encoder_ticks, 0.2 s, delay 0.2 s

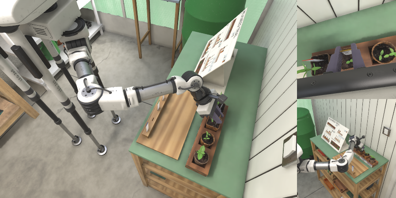R joints 55 94 -89 89 65 -61 -130, 936 -126 113, 65 -9 -76, -15 -99 -1, 22. Torso joints 648. Base. Camera 798 -558 802, -21 53 -82, 95 31 -5
2679,3117,1034,3061,2784,1349,567,22,648,0,0,2048

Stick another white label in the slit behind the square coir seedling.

2680,3112,1030,3062,2777,1353,570,18,648,0,0,2048
